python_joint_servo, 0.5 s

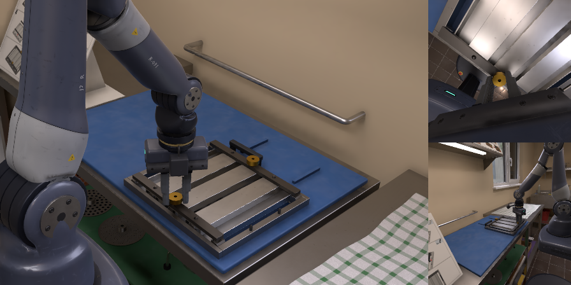R joints -6 19 121 0 40 128, 343 28 62, 0 0 -100, 85 -52 0, 26. Torso joints 522. Base. Camera -200 -623 694, 60 61 -51, 73 -68 5
arm.servo_j([-0.102, 0.329, 2.108, -0.006, 0.703, 2.227])
arm.gripper.move(0.026)
torso.move(0.522)
base.move(0.000, 0.000, 0.000)

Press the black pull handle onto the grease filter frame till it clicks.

arm.servo_j([-0.101, 0.310, 2.107, 0.000, 0.712, 2.239])
arm.gripper.move(0.041)
